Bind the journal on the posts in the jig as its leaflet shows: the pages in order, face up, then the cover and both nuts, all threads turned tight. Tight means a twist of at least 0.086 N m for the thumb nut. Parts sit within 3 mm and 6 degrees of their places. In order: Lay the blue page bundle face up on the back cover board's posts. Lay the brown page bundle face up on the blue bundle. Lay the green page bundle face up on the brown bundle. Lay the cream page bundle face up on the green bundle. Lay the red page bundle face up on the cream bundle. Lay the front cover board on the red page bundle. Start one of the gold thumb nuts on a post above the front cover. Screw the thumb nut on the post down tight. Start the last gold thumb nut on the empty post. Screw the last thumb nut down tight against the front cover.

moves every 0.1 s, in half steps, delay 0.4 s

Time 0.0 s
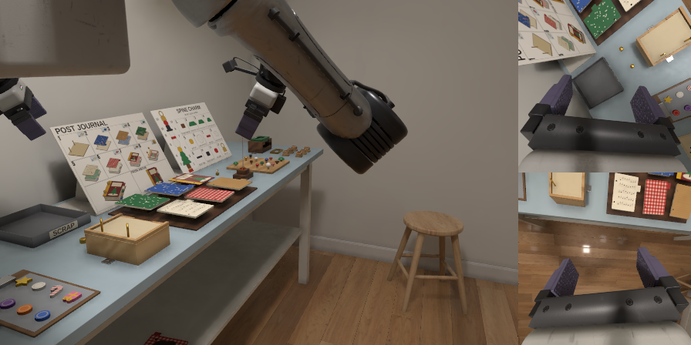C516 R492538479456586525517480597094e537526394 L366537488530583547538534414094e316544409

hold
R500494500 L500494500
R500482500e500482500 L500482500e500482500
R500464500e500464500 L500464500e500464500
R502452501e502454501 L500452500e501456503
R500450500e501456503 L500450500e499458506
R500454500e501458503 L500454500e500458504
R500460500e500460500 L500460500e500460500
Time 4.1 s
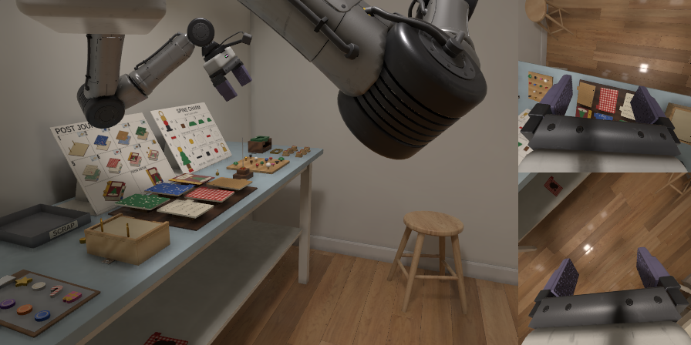C516 R568520430491586551585480548094e529508341 L495520534555583507458534416094e406527524

B515531422
B512530425
B510528428
B508526432
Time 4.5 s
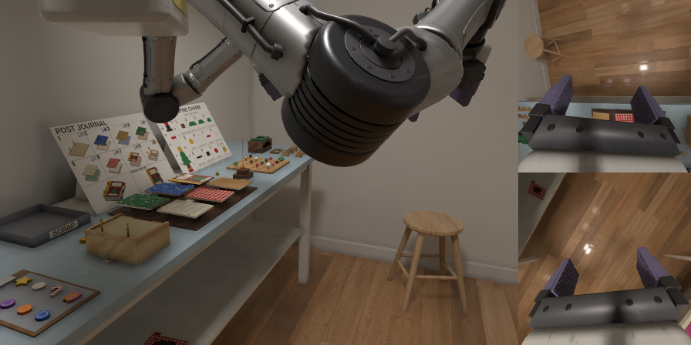C516 R573520413504586551595480526094e513508336 L528520531555583493438534429094e439527544

B506525436
B504523440
B502521445
B501518450
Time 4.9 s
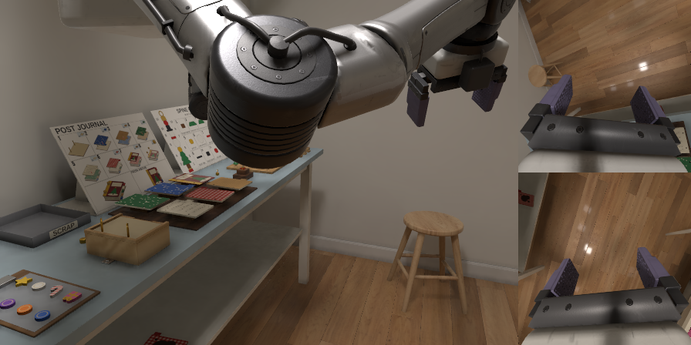C516 R571520399514586549598480506094e499508336 L551520524552583482425534443094e462527553

B501516456
B500513461
B500511467
B500509474
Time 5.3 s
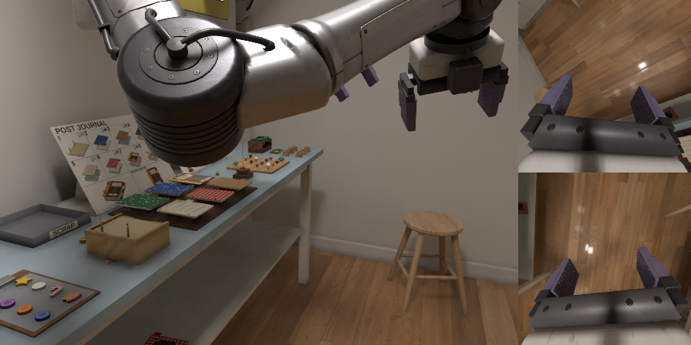C516 R564520387523586546597480488094e482508338 L567520514548583473416534458094e485527559

B499507480
B499504486
B500502492
B500501496
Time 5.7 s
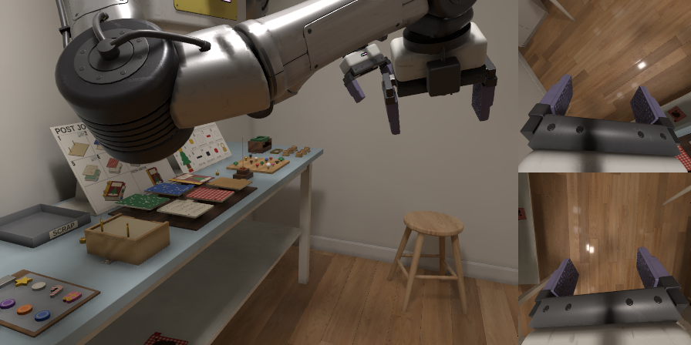C516 R557520379529586542595480475094e468509342 L576520504544583466411534469094e502527560

B500502495
B500503489
B499505482
B498508476
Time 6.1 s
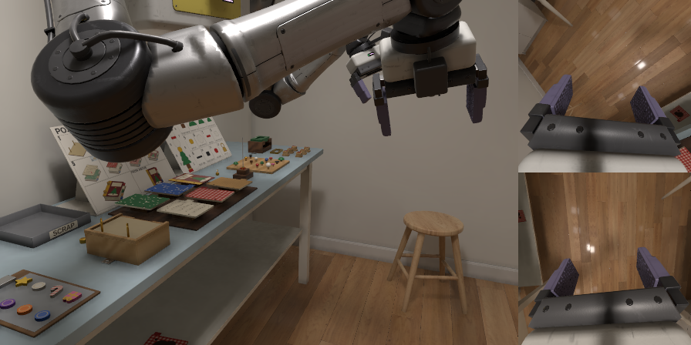C516 R554520377530586541594480472094e465508342 L578520501543583465410534472094e505527560

B498510470
B498512464
B498514458
B496516452
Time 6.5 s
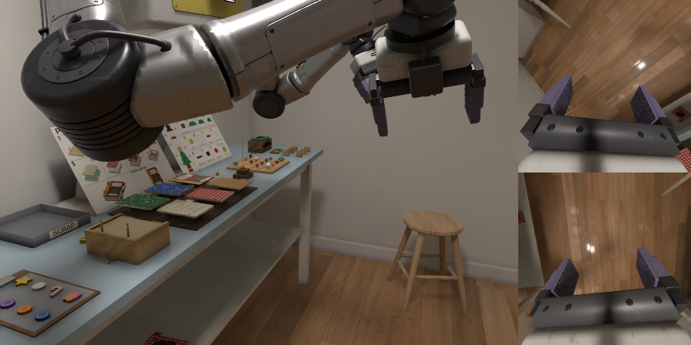C516 R551520374532586540593480468094e460508344 L580520498541583463409534476094e511527559

B494518447
B494521442
B492523438
B490524434
